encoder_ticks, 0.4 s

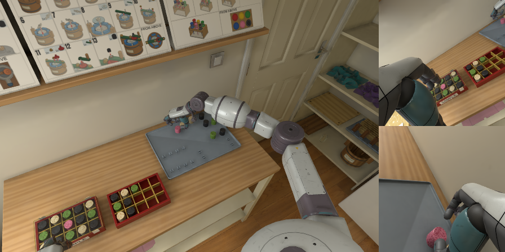R joints 125 32 -94 65 102 -49 -17, 981 -127 50, 3 3 -100, 71 71 4, 28, tips 24 25 134, 25 92 135, 9 54 93. L joints 98 115 -27 132 108 -76 30, 425 450 331, 0 -1 -100, -100 -1 0, 119, tips 21 14 152, 30 -130 154, 6 -130 154. Torso joints 323. Base. Camera 199 222 1024, 58 -32 -75, -47 -88 1
3472,2415,983,2784,3212,1487,1858,28,24,25,134,25,92,135,9,54,93,3164,3353,1736,3555,3276,1178,2387,119,21,14,152,30,-130,154,6,-130,154,323,0,0,2048

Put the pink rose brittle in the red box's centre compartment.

3457,2418,979,2782,3214,1502,1848,18,24,31,133,26,83,135,9,54,92,3166,3354,1733,3556,3275,1180,2386,119,21,14,152,30,-130,154,6,-130,154,324,0,0,2048
